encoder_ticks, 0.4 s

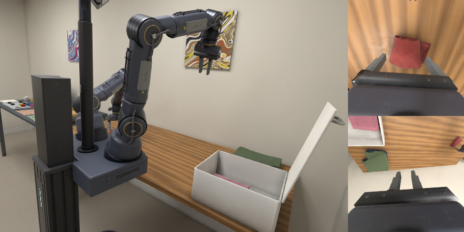R joints 32 -7 26 75 2 90 -23, 397 -299 565, 36 27 -89, -28 94 17, 28. L joints 7 60 -59 82 -134 -49 20, 439 511 62, 0 0 -100, 100 -1 0, 109. Torso joints 592. Base. Camera -393 -804 550, 74 63 -23, 66 -75 8
2414,1970,2345,2897,2071,3074,1782,28,2124,2733,1376,2980,523,1488,2280,109,592,0,0,2048

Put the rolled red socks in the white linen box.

2414,1969,2345,2897,2071,3074,1782,28,2155,2776,1405,2956,543,1515,2260,109,592,0,0,2048
